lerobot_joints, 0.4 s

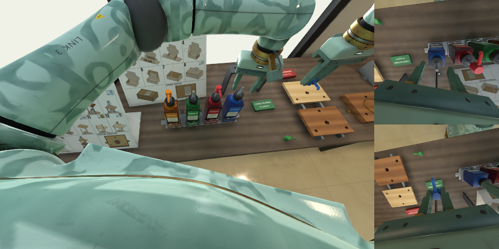R joints 105 53 -93 97 133 -114 58, 496 -298 272, 0 0 -100, -39 92 0, 21. L joints 99 -11 -95 62 128 -105 107, 472 -114 220, 1 0 -100, -1 100 0, 54. Torso joints 351. Base. Camera 121 14 565, 42 10 -90, 22 -97 0
{"right_j1.pos": 104.9, "right_j2.pos": 53.5, "right_j3.pos": -92.7, "right_j4.pos": 96.9, "right_j5.pos": 133.2, "right_j6.pos": -114.1, "right_j7.pos": 58.2, "right_grip.pos": 19, "left_j1.pos": 99.2, "left_j2.pos": -11.3, "left_j3.pos": -94.9, "left_j4.pos": 62.1, "left_j5.pos": 127.7, "left_j6.pos": -104.6, "left_j7.pos": 106.6, "left_grip.pos": 49, "t1.pos": 350.7, "forward.pos": 0.0, "left.pos": 0.0, "turn_left.pos": 0.0}

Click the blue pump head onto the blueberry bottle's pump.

{"right_j1.pos": 104.9, "right_j2.pos": 53.5, "right_j3.pos": -92.7, "right_j4.pos": 97.0, "right_j5.pos": 133.3, "right_j6.pos": -114.1, "right_j7.pos": 58.2, "right_grip.pos": 10, "left_j1.pos": 95.2, "left_j2.pos": -11.5, "left_j3.pos": -96.2, "left_j4.pos": 60.6, "left_j5.pos": 123.1, "left_j6.pos": -101.5, "left_j7.pos": 104.2, "left_grip.pos": 49, "t1.pos": 350.6, "forward.pos": 0.0, "left.pos": -0.2, "turn_left.pos": 0.0}
